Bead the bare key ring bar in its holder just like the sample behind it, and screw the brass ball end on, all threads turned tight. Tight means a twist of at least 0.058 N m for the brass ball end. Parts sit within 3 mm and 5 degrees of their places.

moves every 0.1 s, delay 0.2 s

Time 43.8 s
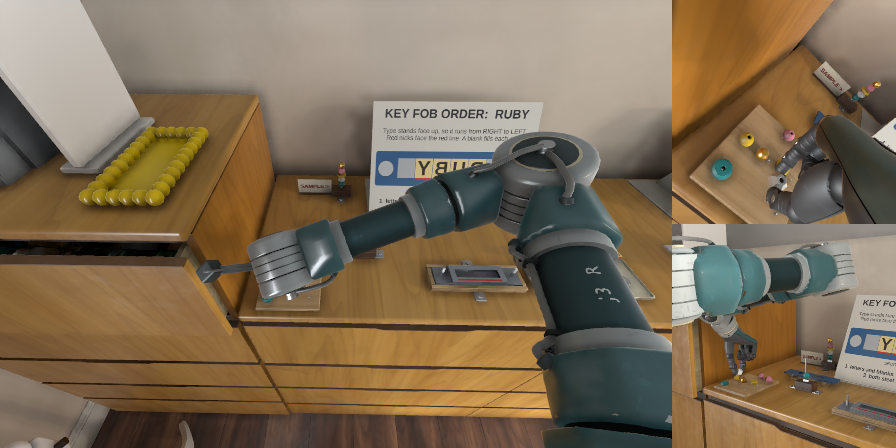C546 R474618330500600500489500599007t515531625i515561626m506544567r490541559l478540554e557549317 E500546

R533480524500509500500
R533480523500509500500
R533480523500510499500
R533482523500510499500
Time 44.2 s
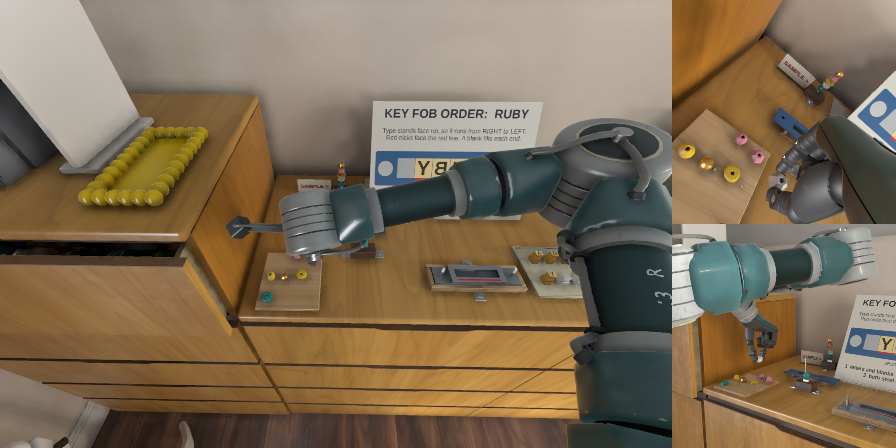C546 R486608339500600500502500600007t515531625i515561626m506544567r490541559l478540554e568544313 E500546

R533483524500509500500
R531489522500508500500
R528494520501507500500
R522499515501506499500
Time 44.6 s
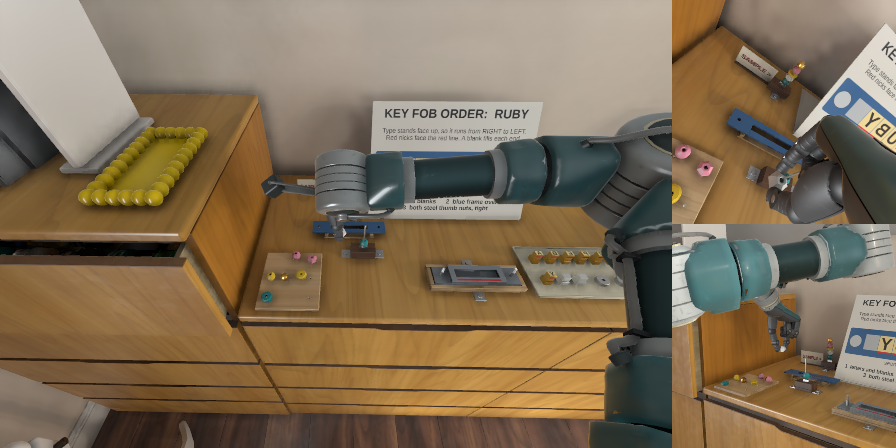C546 R500601349500600499515501599007t515531625i515561626m506544567r490541559l478540554e577540308 E500546

R516500511501504499500
R510500507
R507500504500501500500
R503500501
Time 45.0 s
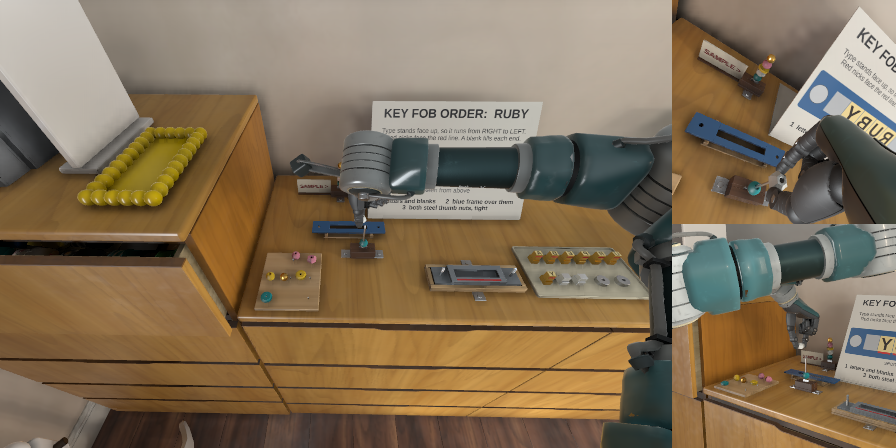C546 R509600356500600500523500597007t515531625i515561626m506544567r490541559l478540554e582541305 E500546

hold
R499500499
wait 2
R499507500e501500500
R499514500
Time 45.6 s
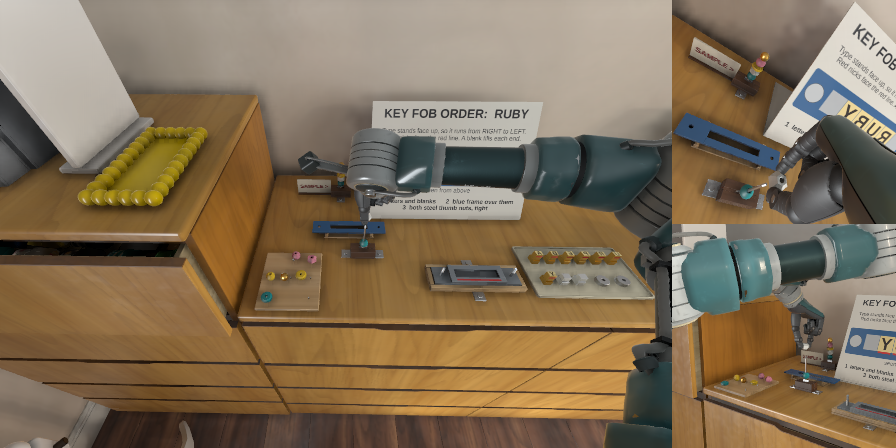C546 R512600358500600500524500597007t515531625i515561626m506544567r490541559l478540554e584541304 E500546

R498514500
R498508500
R499505499
R499505498t502508498
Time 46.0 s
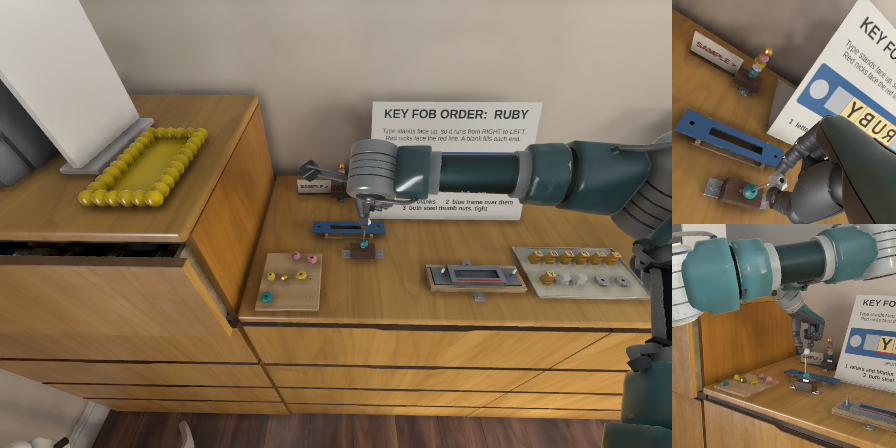C546 R512605358500600500524500597007t515531625i515561626m506544567r490541559l478540554e583542305 E500546

R499508498
R499509499
R499512499
R499512499
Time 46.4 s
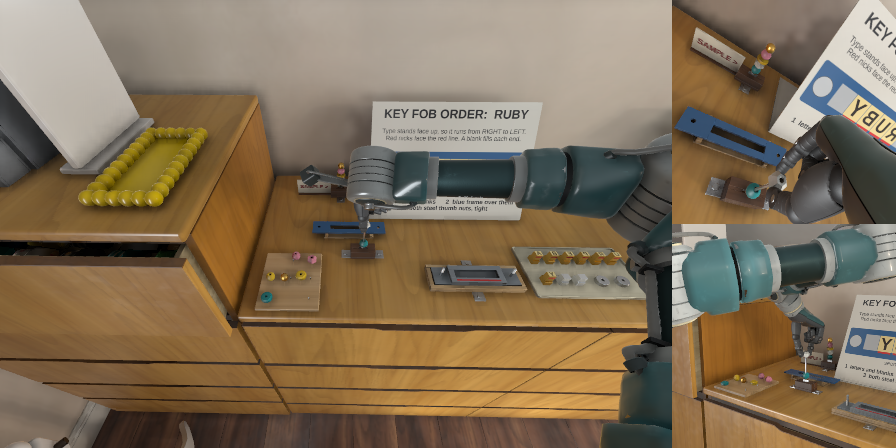C546 R512608358500600500524500597007t516531625i515561626m506544567r490541559l478540554e583544305 E500546

R499513498
R499512499
R499512499
R499512499
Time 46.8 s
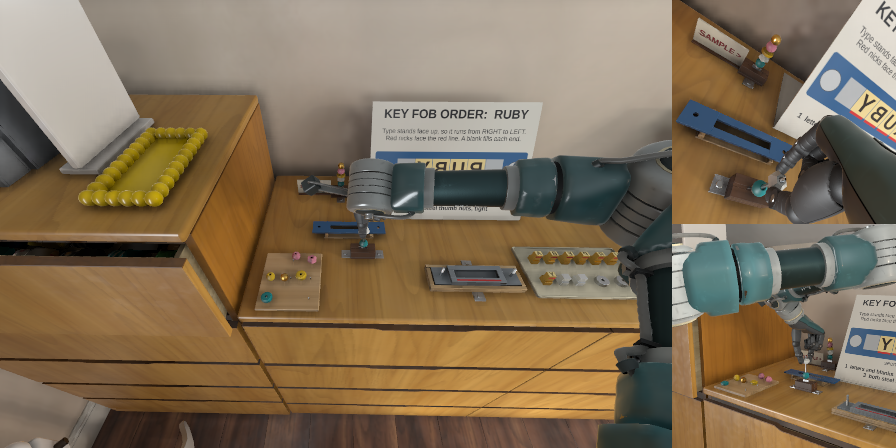C546 R512613358500600500524500597007t516531625i515561626m506544567r490541559l478540554e583547306 E500546

R499511498
R499508499
R498504499
hold
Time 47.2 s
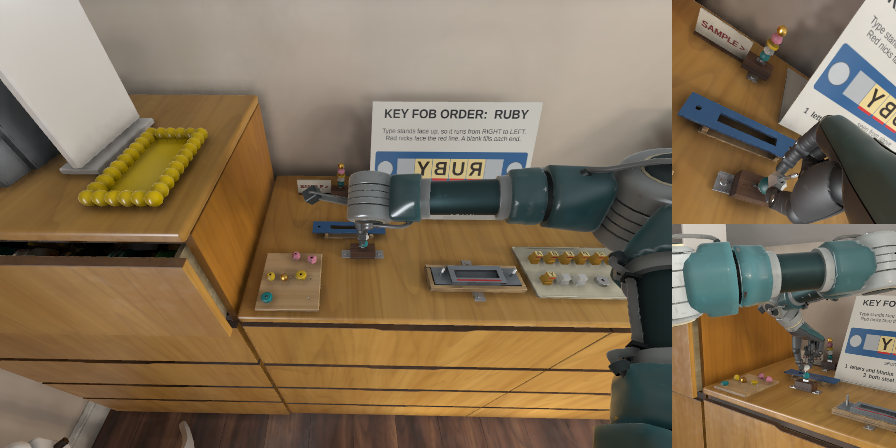C546 R512617358500600500524500597007t516531625i515561626m506544567r490541559l478540554e582549306 E500546

hold
hold
R499499498500499500500t500505499i501495498
Rt500501500i500499500
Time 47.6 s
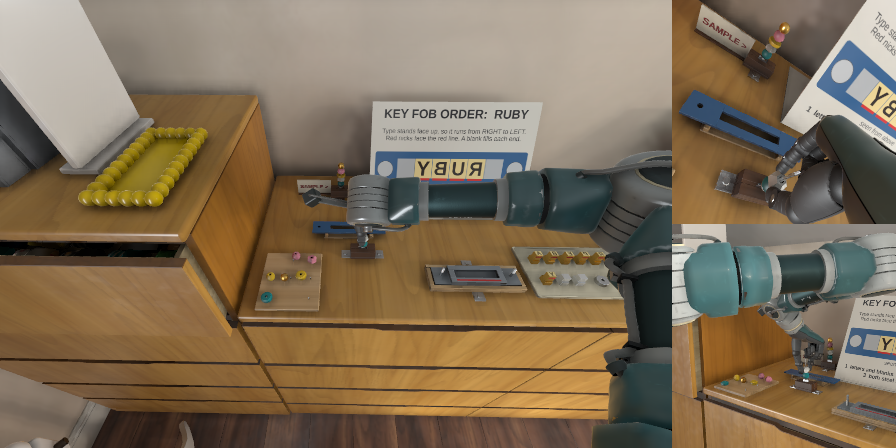C546 R512618358500600500524500597007t516531625i515561626m506544567r490541559l478540554e582549306 E500546

R499498499500499500500t500499500i500501500
R499496499t500499500i500501500
R499490499t500498500i500502500
R499484499t500498500i499503500
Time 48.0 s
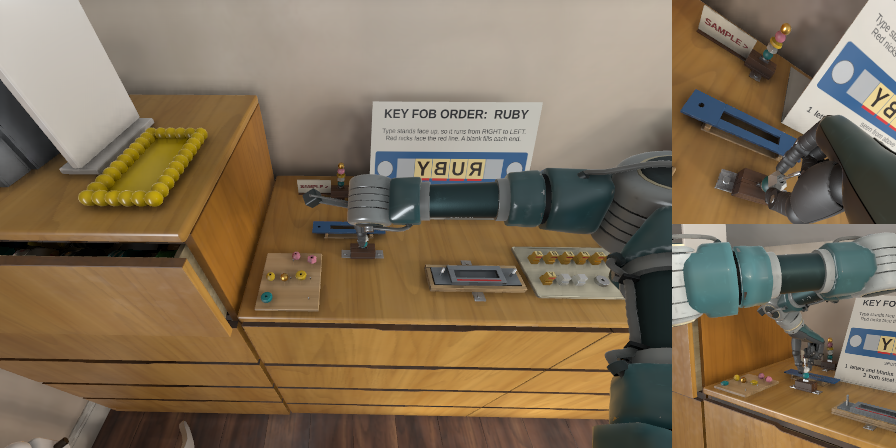C546 R512618358500600500522500597009t516529625i515562627m506544567r490541559l478540554e582549306 E500546

R499474499500499500500t500494499i499508499m500500502r500500502l500500501
R497467498500498500500t500493500i500508499m500501503r500500503l500499504
R489464494500496500500t500496500m500501504r500500503
R480469490500494500500i500502500m500501503r500500503l501499504
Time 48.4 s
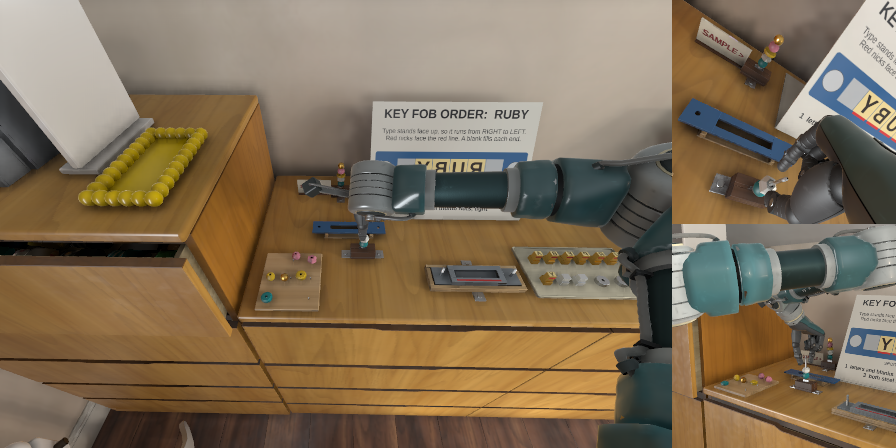C546 R512610358500600500522500598015t516525624i515567626m507544568r490541560l478540554e583546305 E500546

R468483485500492500500
R461500481500492499500m500500502r500500502
R458512479500492499500r500500502l500500501
R459517479500492500500
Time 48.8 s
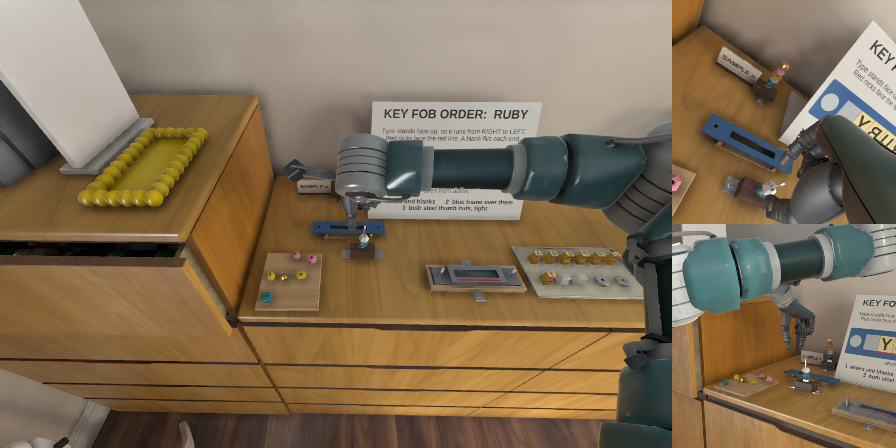C546 R503601354500600500513500599020t515523625i515571626m507545571r490541564l479539559e581541306 E500546

R460519479500492501500m500500501r500499501
R461519479500492500500r500499501e471507513
R463519481500493500500m500499501
R467519484500493500500
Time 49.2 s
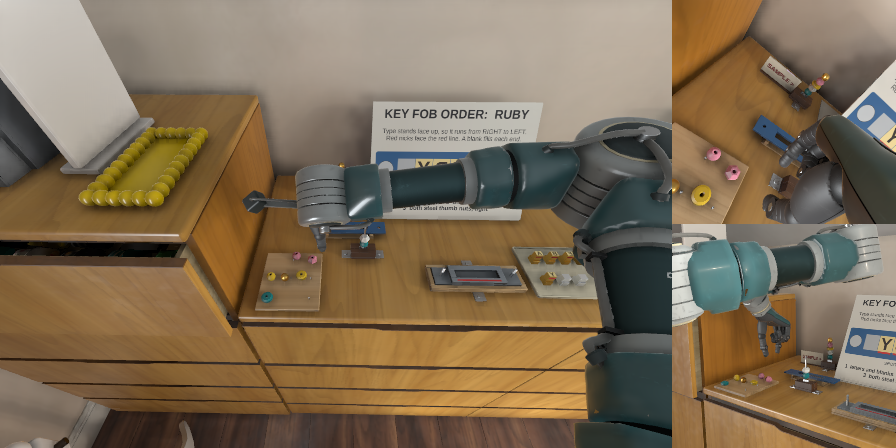C546 R487607346500600500502500600020t515523625i515571626m507544573r490541566l478539559e570543312 E500546

R478519489500494500500m500499501
R489518493500496500500
R497515497
R498511498
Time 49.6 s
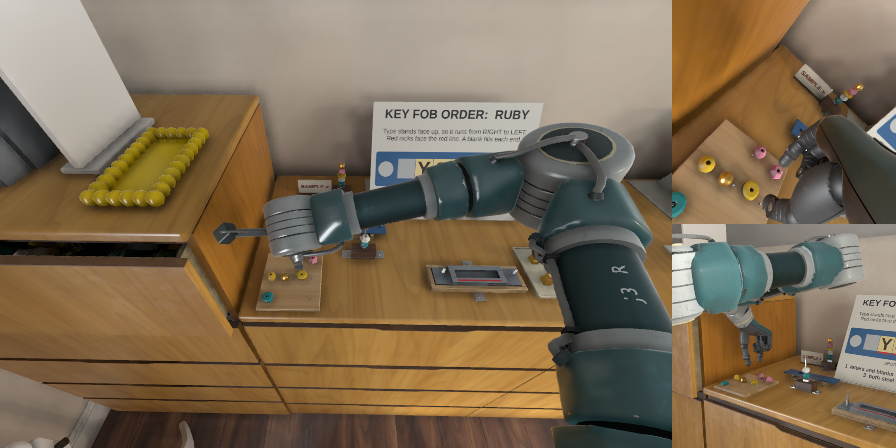C546 R477615341501600500493500600020t515523625i515571626m507543574r490540566l478539559e560547316 E500546

R498506499
hold
hold
hold
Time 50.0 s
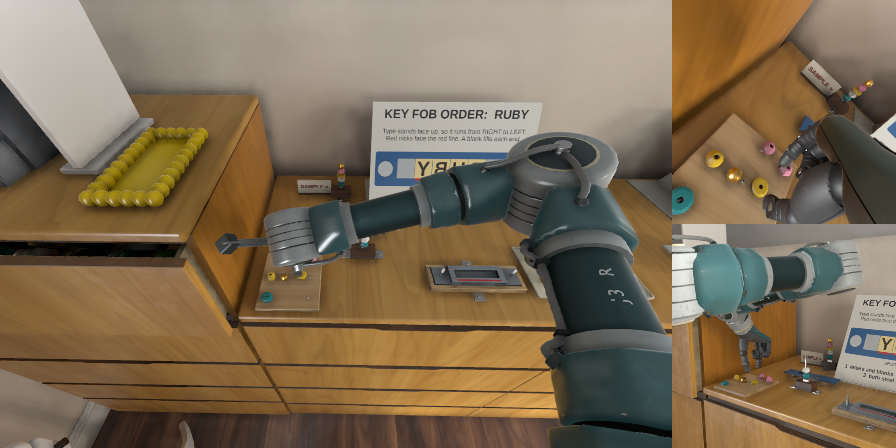C546 R476619340500600500493500600020t515523625i515571626m507543574r490540566l478539559e559550316 E500546

R500509499
R500517499
R499521499
R498518499
R498514499
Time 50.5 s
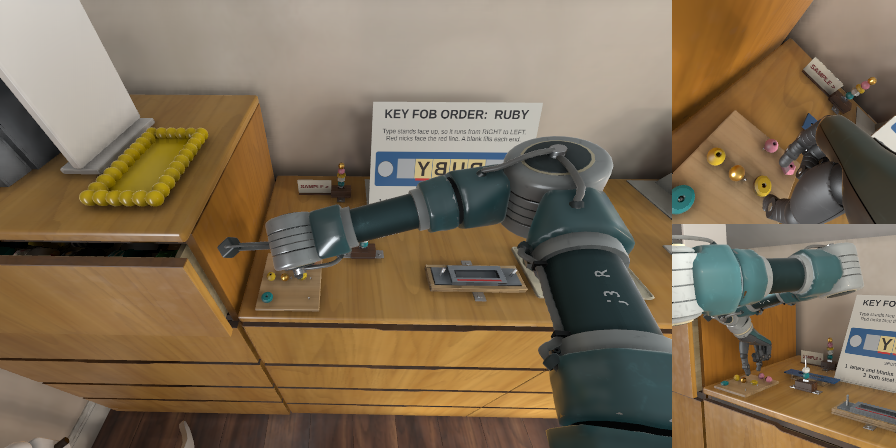C546 R476623341500600500493500600020t515523625i515571626m507543574r490540566l478539559e559551317 E500546

R499511498
R500507499
R500504499
R499502499
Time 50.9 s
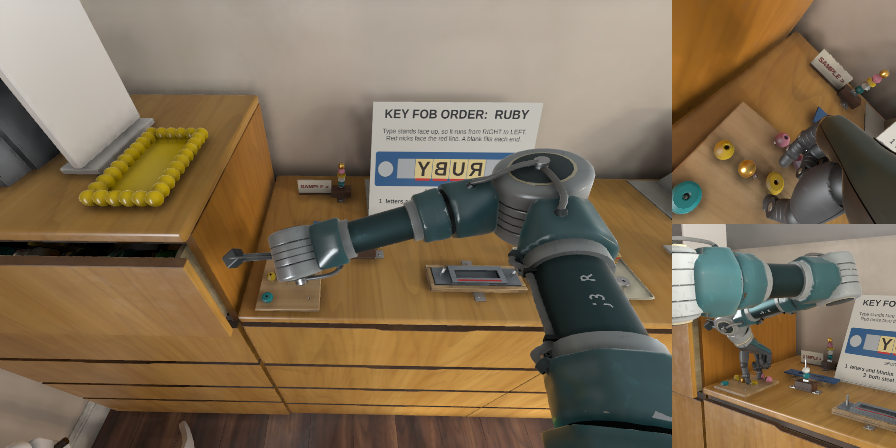C546 R476629340500600499493501600020t515523625i515571626m507543574r490540566l478539559e558555317 E500546

hold
hold
R499500499t499506500i500494500
hold
Rt499506500i500493500
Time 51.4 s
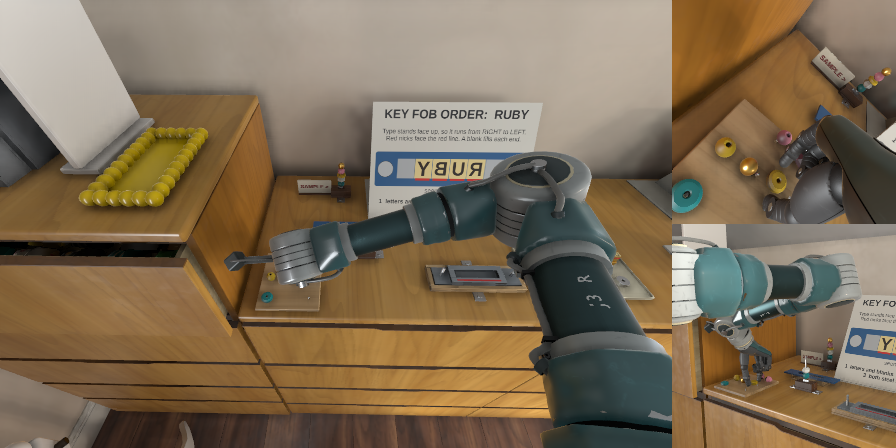C546 R476630341500600500493500600020t515523625i515571626m507543574r490540566l478539559e557556317 E500546

Rt500505500i501492500
Rt500505500i501492500
Rt500505500i501491499
Rt501502499i501493498
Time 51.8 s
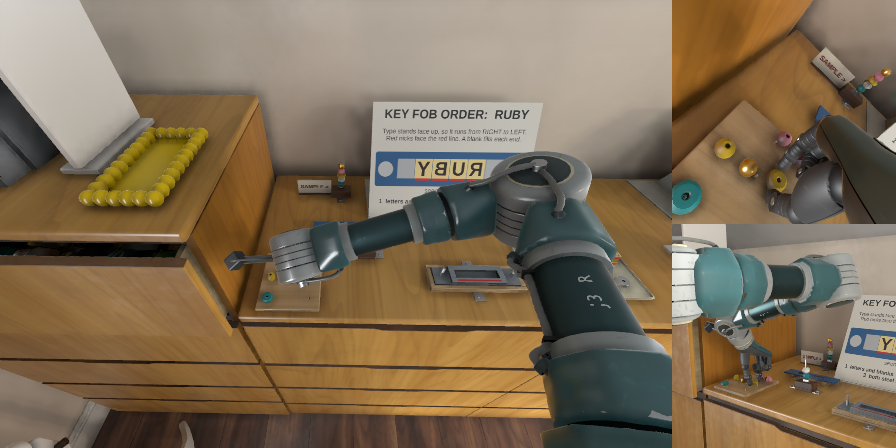C546 R476630341500600500493500600011t515529625i515567626m507543574r490540566l478539559e558556317 E500546

Rt501504498i501492497m500500498r500500498l500500499
Ri501493498m500500497r500500497l501501498
Rl501500497
Rm500500497r500501498l500501498
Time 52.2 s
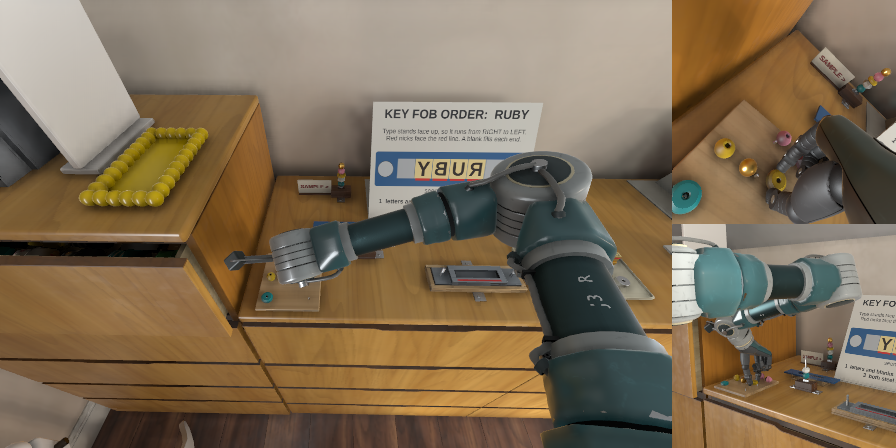C546 R476630341500600500493500600009t515530625i515563626m507543573r490540565l478539559e558556317 E500546

hold
hold
R499496499
R499491499
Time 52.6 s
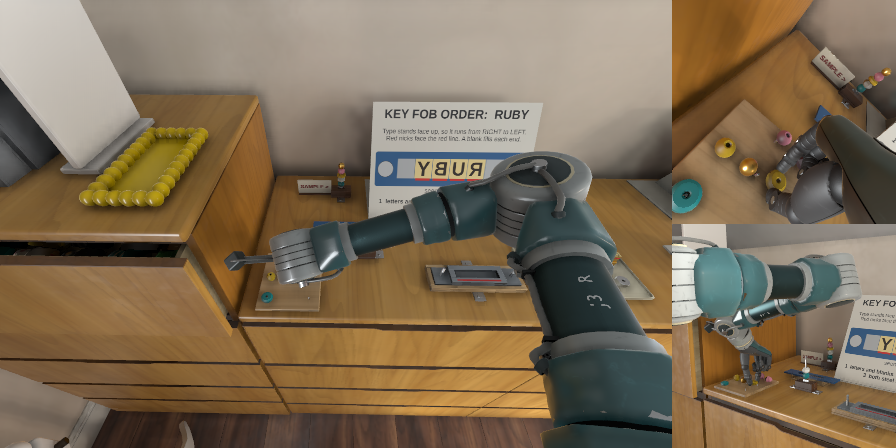C546 R476630341500600500493500600009t515530624i515563626m507543570r490541563l478540557e558556317 E500546

R499483499
R500478500501499500500
R506471502500498500500
R513465506500496500500
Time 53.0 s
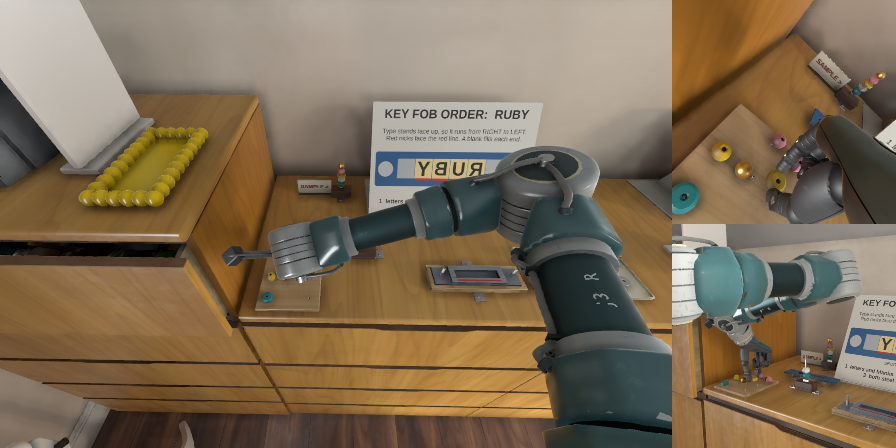C546 R476625340500600500493500600009t515529624i515563626m507543570r490541562l478540556e558554317 E500546

R523465511500495500500
R531469514500495500500
R535472516500495500500
R535473516500495500500
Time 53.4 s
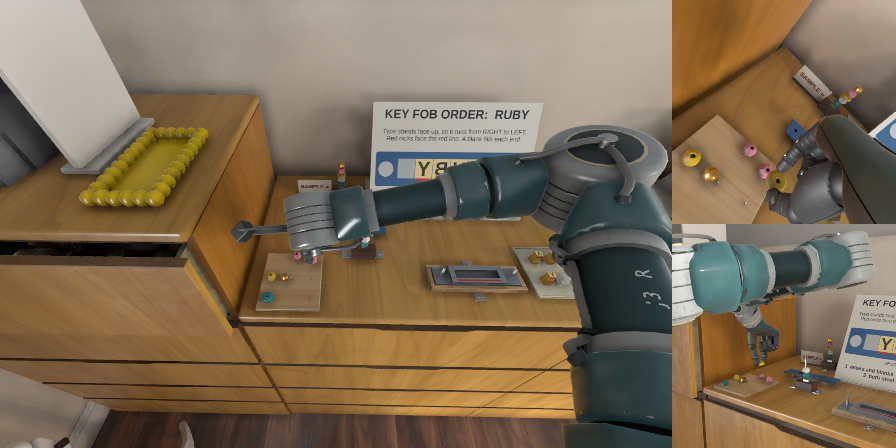C546 R483613344500600500487500599009t515529624i515563626m507543570r490541562l478540556e566546314 E500546

R534475516500495500500
R534477517500496500500
R533483516500496500500
R531491514500496500500
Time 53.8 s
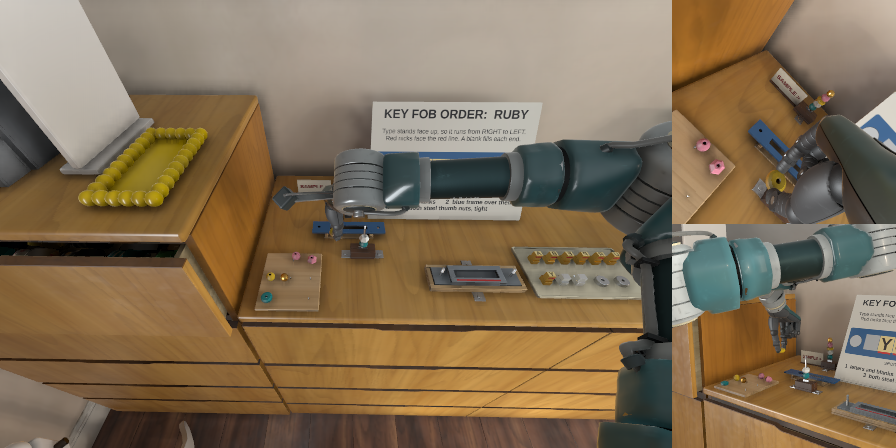C546 R499601352500600500480500598009t515529624i515563626m507543570r490541562l478540556e583540304 E500546

R524497511500497500500
R518500508500498500500
R511501505
R508501503
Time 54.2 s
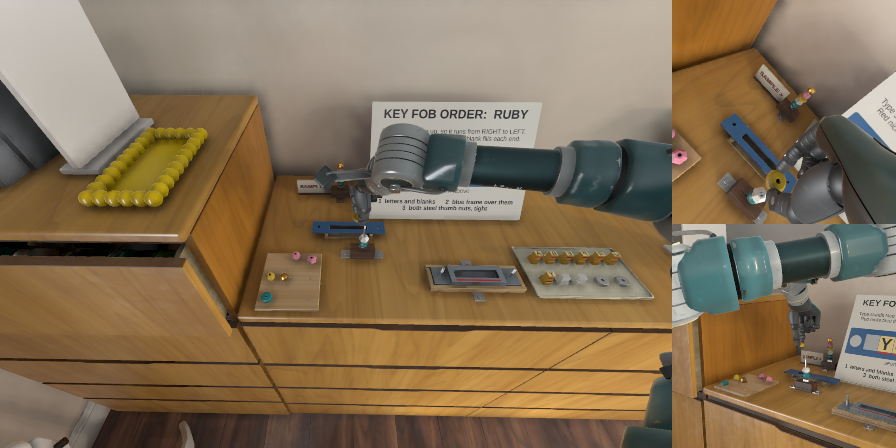C546 R509599357500600500476500597009t515529624i515563626m507543570r490541562l478540556e590541299 E500546

hold
hold
R499500499
hold
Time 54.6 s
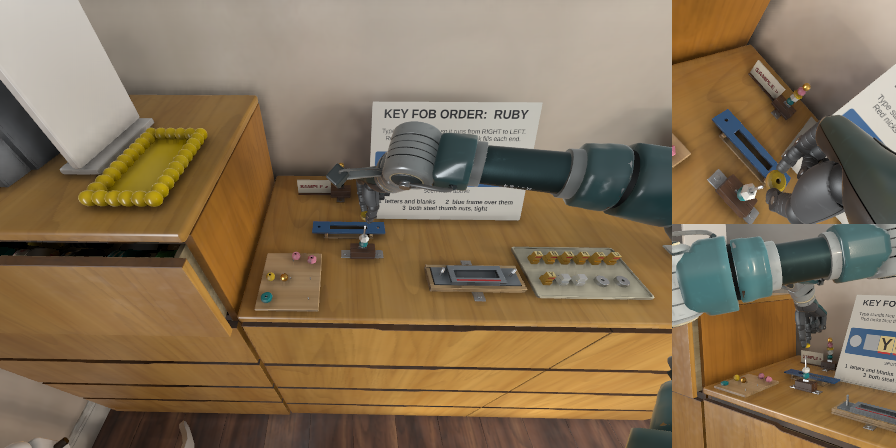C546 R512600358500600500475500597009t515529624i515563626m507543570r490541562l478540556e593541297 E500546

hold
R499505498
R498510498
R498513498
R498512498
R499509498
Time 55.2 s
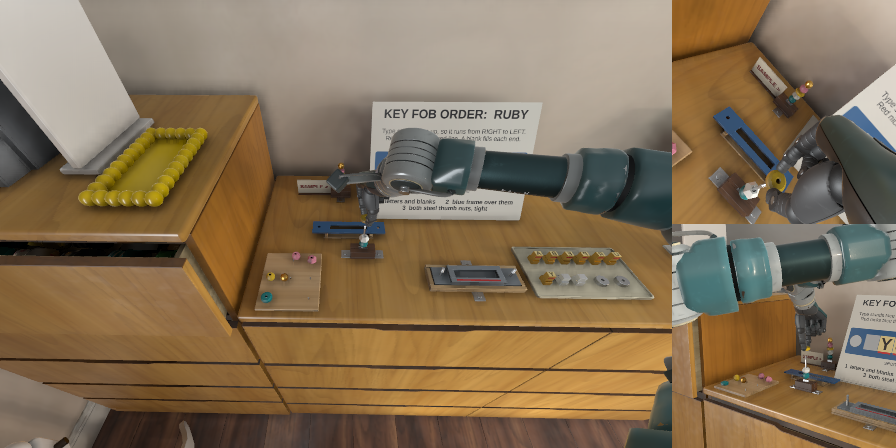C546 R512603358500600500475500597009t515529624i515563626m507543570r490541562l478540556e592543298 E500546

R499507499
R499505499
R499505499
R499507499
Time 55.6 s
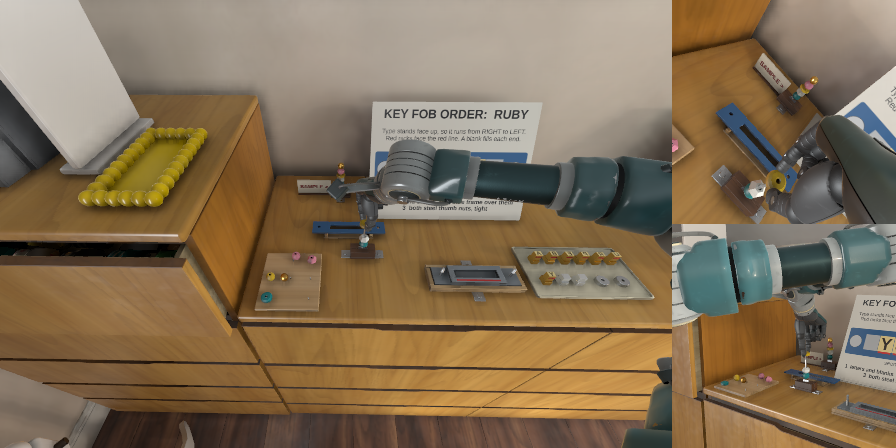C546 R512606358500600500475500597009t515529624i515563626m507543570r490541562l478540556e592544298 E500546

R499509499e499501501
R499510498
R498509498
R498510498
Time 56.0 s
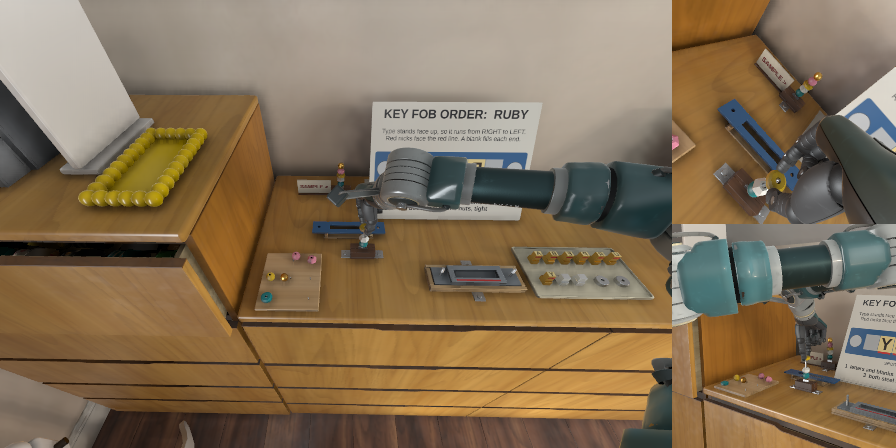C546 R512609358500600500475500597009t515529624i515563626m507543570r490541562l478540556e592546298 E500546

R499510499
R499509499
R499507499
hold
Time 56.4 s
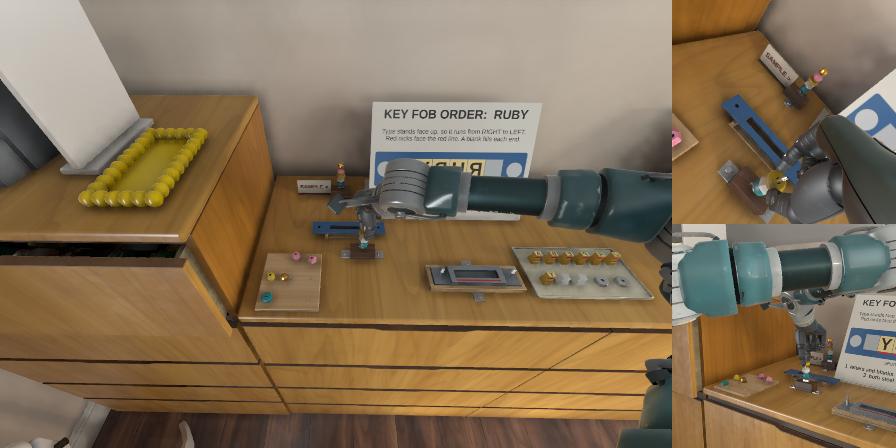C546 R512614358500600500475500597009t515529624i515563626m507543570r490541562l478540556e592547299 E500546

hold
hold
R499500499500499499500t500503500i500498500
Rt500499500i500500501
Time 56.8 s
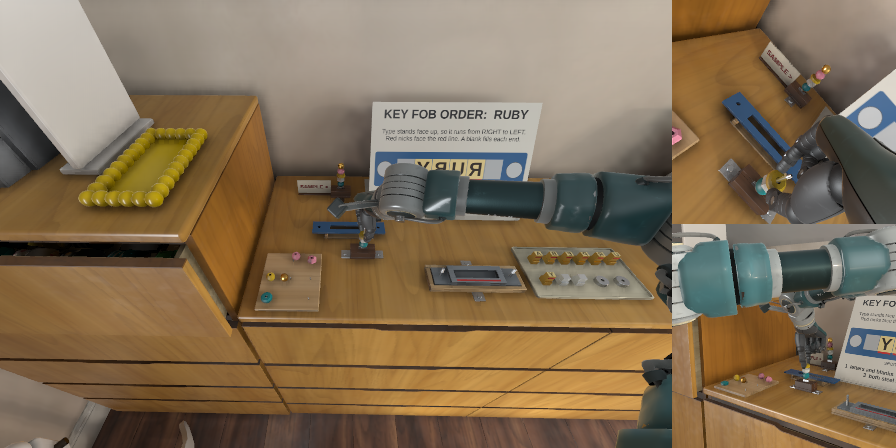C546 R512615358500600500475500597009t515529624i515563626m507543570r490541562l478540556e592548299 E500546

R499499499500499500500i500501500
R499496499t500498499i500501499
R499490499t500498500i500502499
R498483499t500497500i499503500
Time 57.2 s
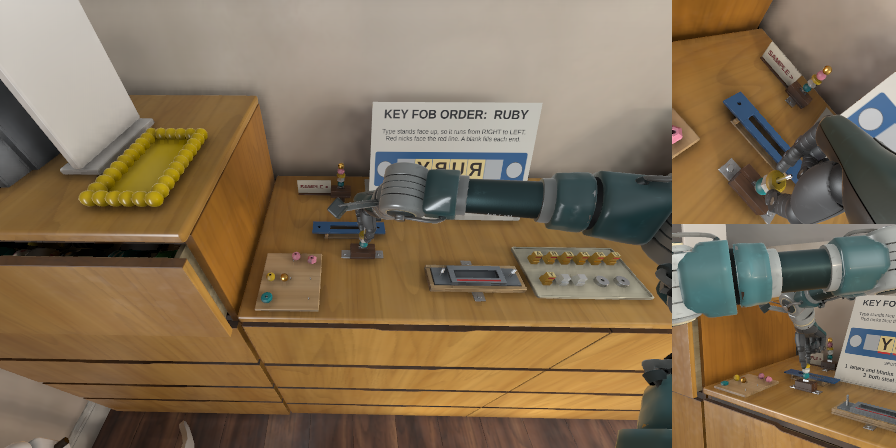C546 R512615358500600500474500597011t515528625i515564627m507543569r490541562l478540556e592548299 E500546

R497474498501499500500t500494500i500507500m500500502r500500501l500500501
R493468498t500496500r500500502
R477473496500497500500l500500502
R459485495500495500500m499500502r500500502
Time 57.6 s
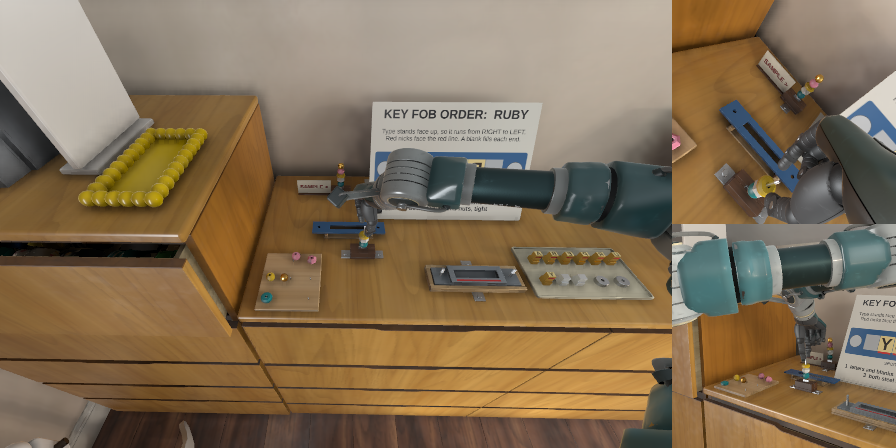C546 R511605358500600500473500596019t515523624i515570626m507543571r490541563l478540557e592544298 E500546

R447502494500494499500m499500502
R445513494500495499500i500499499m500500502r500499501l501499501e460502526
R445520494500495500500m500500502r500499501e460506524
R448521493500495500500
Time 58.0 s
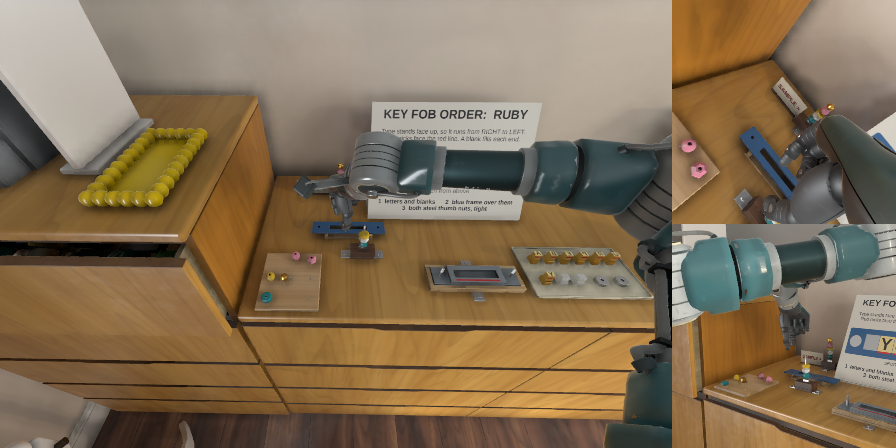C546 R496603356500600500467500595020t515522624i515572626m506543573r490541565l478540559e584542304 E500546

R454521493500495500500
R463520495500496500500
R476520496501497501500
R487518497501498501500
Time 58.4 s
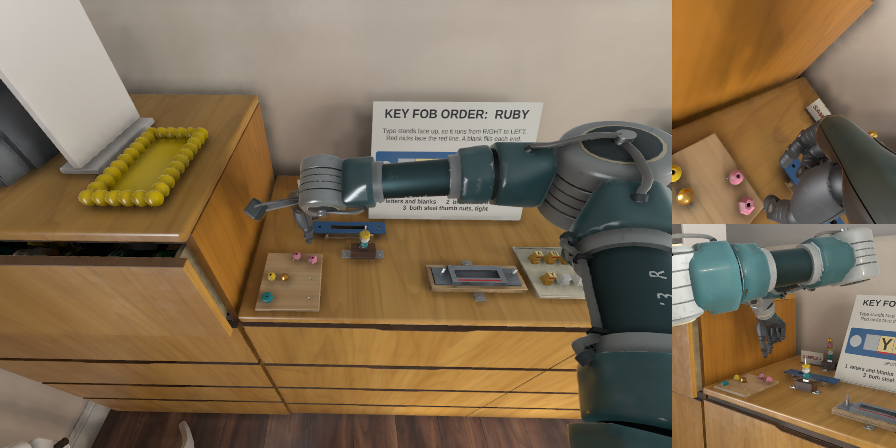C546 R477611354501600500461501592019t515522624i515571625m506543574r490540566l479539559e568545313 E500546

R496515498
R498511499
R499506499
hold
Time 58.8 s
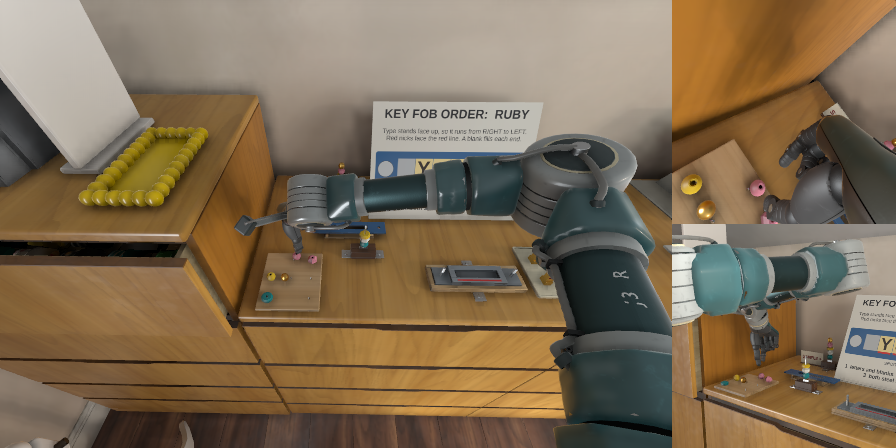C546 R472618354500600500459500591019t515522624i515571625m506543574r490540566l479539559e562549315 E500546

hold
R498508498500498500500t500503500
R498516498500496499500i500499500
R499520498t501503500i500498500m500500498r500500498l500500499
R499516499t500501500m500501500r499500500l500500501
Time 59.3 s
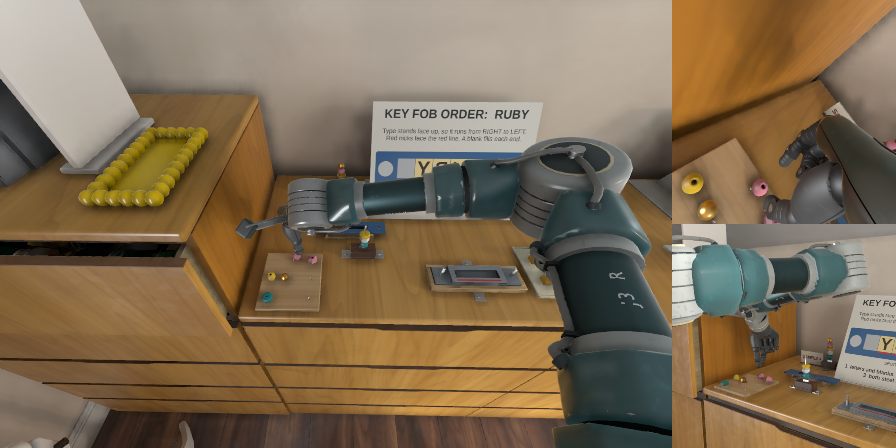C546 R472620354500600500458500591019t515523624i515571625m506543574r490540566l479539559e562551316 E500546

R499513498t500503500i500498500m500500499r500500499l500500499
R499511498t500499500i499500500m500500501r500500501l500500501
R499507499t500502500i500499500
R499505499t500503500i500498500m500500499r500501499l500500499
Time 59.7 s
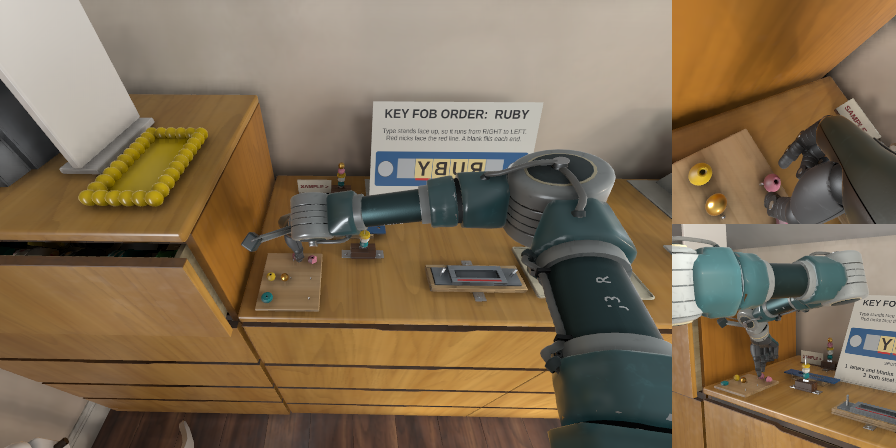C546 R472627353501600500456500590015t515526624i516569625m506544573r490540565l479539559e562555316 E500546

Rt500501500i500500501m500500501r500501500l501500500
Rt500498500
Rr500500501l500500501
Ri500499500
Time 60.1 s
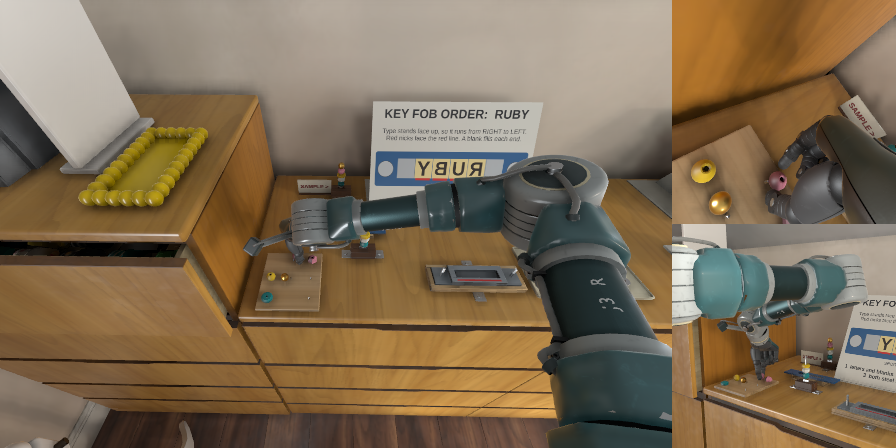C546 R472629353501600500456500590012t515528624i515568625m506543573r490541565l479539559e561556316 E500546

hold
Rt500505500i500493499
R499500499
Ri500494500
Rt500504500i500496500
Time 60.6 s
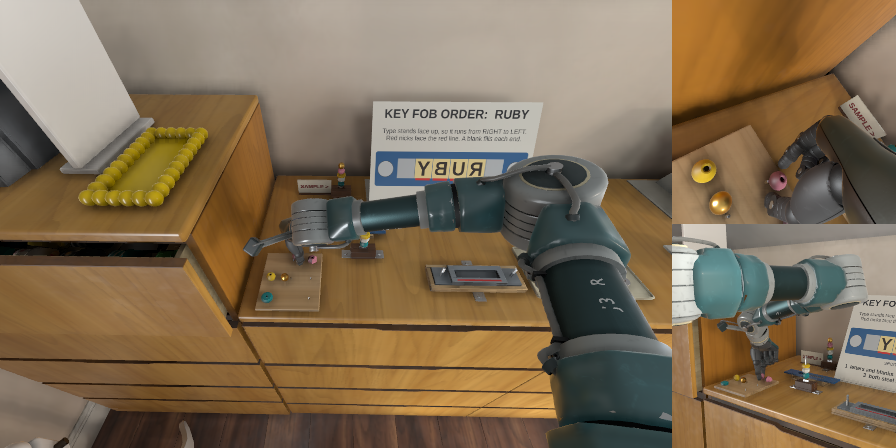C546 R472629353500600500456500590014t515526624i515568626m506543574r490541566l479539560e561556316 E500546

Rt500504500i500495500
Rt500500499i500498500
Rt500504498i501494498m500500498r500500499l500500499
Rt500505499i501493498m500500497r500500497l501500497
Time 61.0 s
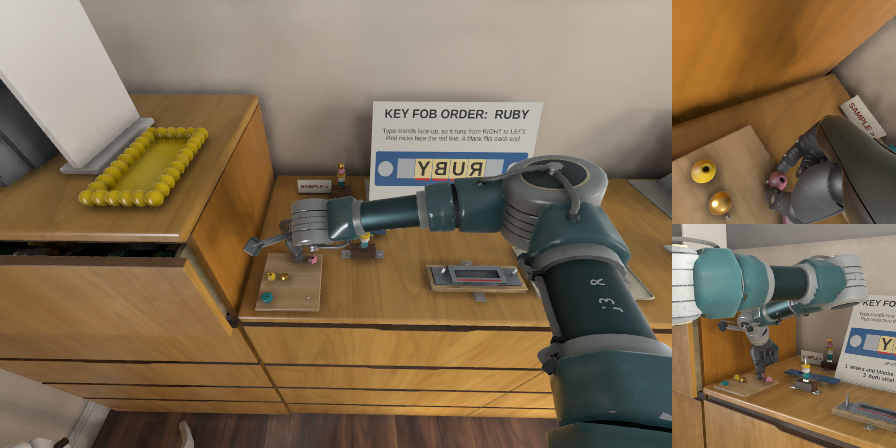C546 R472629353500600500456500590007t515531625i515562626m506543575r490541566l479539560e561556316 E500546

Rt501506499m500500497
Rt501507499m500500497r500500497
Rm500500497r500500497l500500498
Rm500500497l500500498
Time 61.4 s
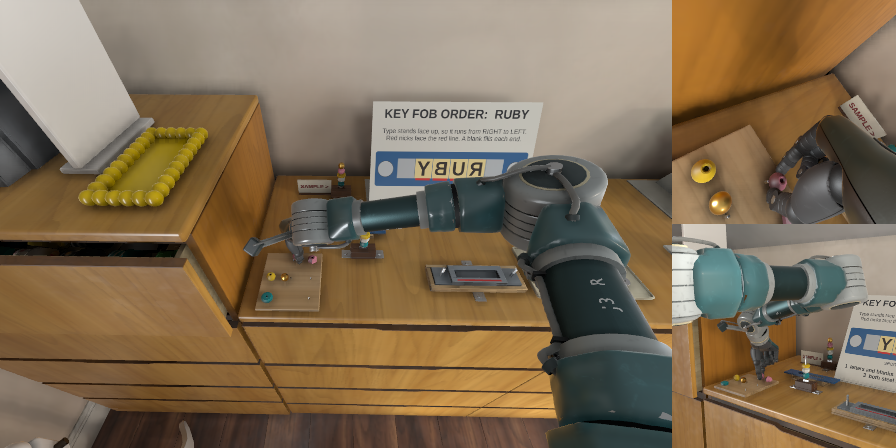C546 R472629353500600500456500590006t515530624i516560625m506543572r490541563l479539557e561556316 E500546

Rt501506499m500500497r500501497l500501498
R499499499
R499496499
R499491499t501506498m500501498l500501499
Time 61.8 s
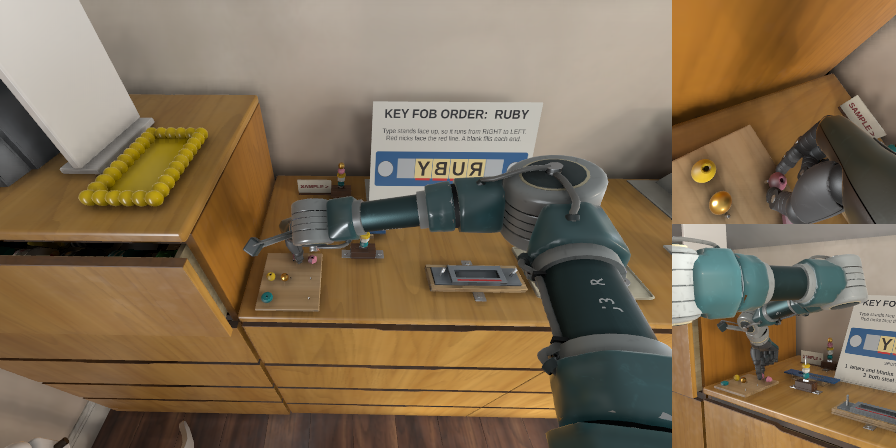C546 R472629353500600500456500590006t515531625i515560626m507544568r490541560l479540555e561556316 E500546

R499484499
R500478499
R507470500
R516466501500501500500
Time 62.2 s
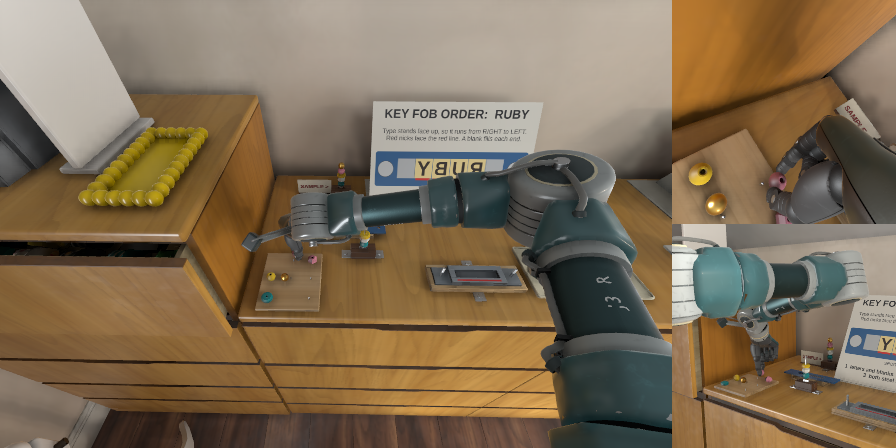C546 R472625353500600500456500590007t515531624i515560626m507545566r490541559l479541554e562555316 E500546

R527467502
R534471502500501500500
R538475503500502500500
R538476503
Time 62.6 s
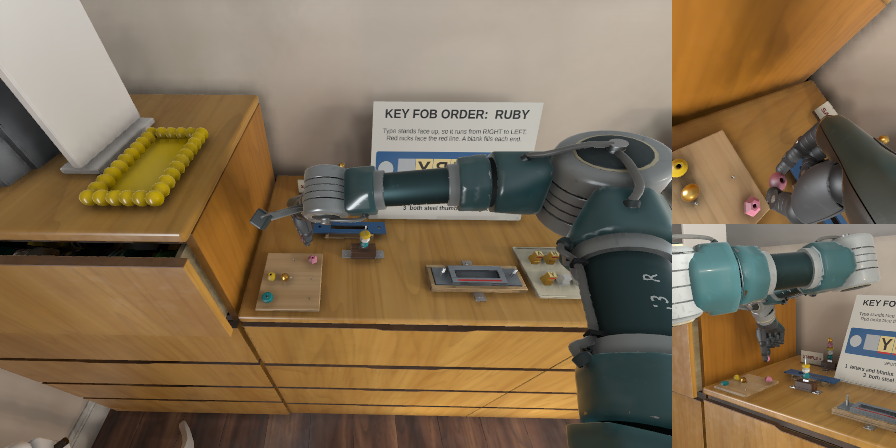C546 R480613354500600500457500590007t515531624i515560626m507545566r490541559l479541554e569547313 E500546

R538477503499502500500
R538479503e530489479
R537485503e528492479
R533492503500501500500
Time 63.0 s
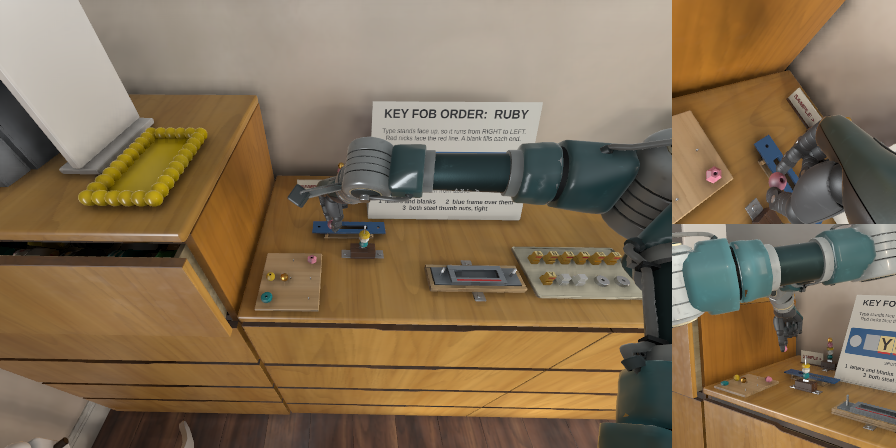C546 R495603356500600500459500591007t515531624i515560626m507545566r490541559l479541554e582542306 E500546

R527498502
R520500502500501499500
R513501501
R508500500
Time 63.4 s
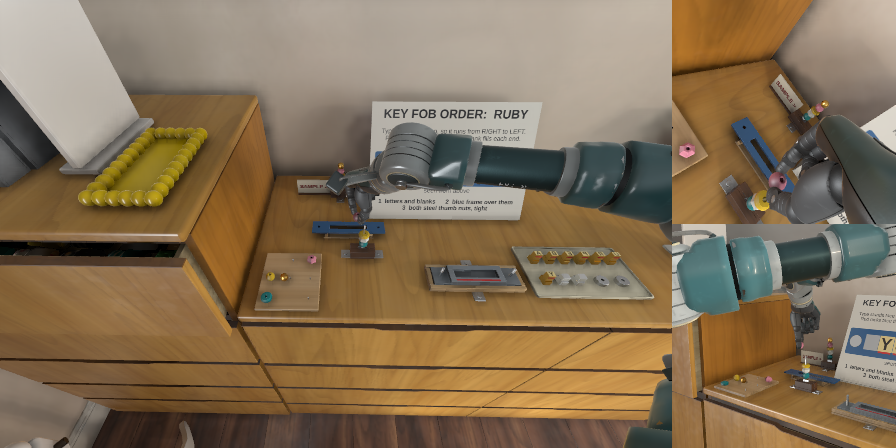C546 R508600358500600500460500592007t515531624i515560626m507545566r490541559l479541554e591541298 E500546

R504500499
hold
hold
hold
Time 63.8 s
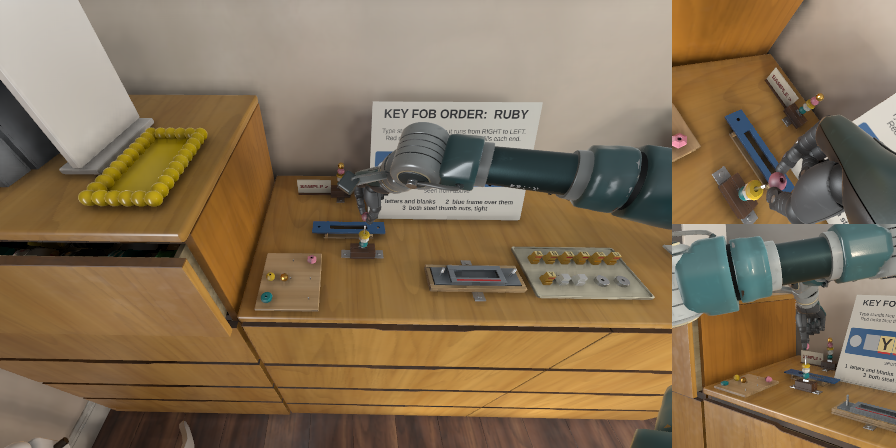C546 R512601358500600500460500592007t515531624i515560626m507545566r490541559l479541554e594541296 E500546

R498507499
R499514498
R499514498
R499509498
R498505499
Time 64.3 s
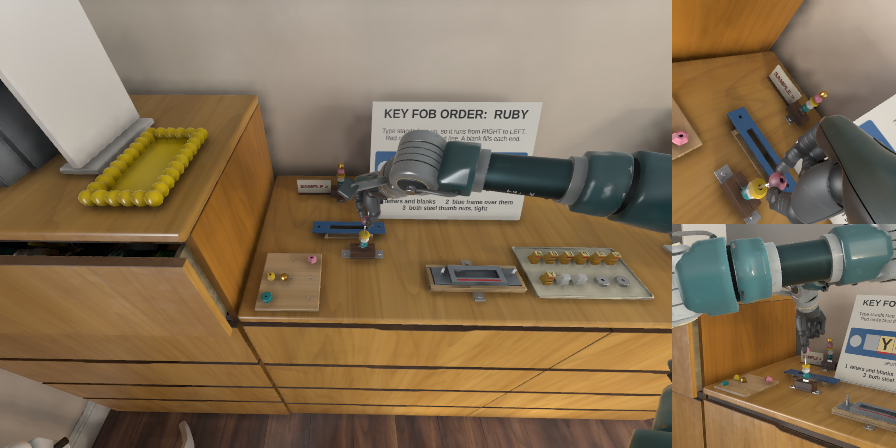C546 R512605358501600500460501592007t515531624i515560626m507545566r490541559l479541554e594543296 E500546

R498505499
R499506499
R499508498
R499509498
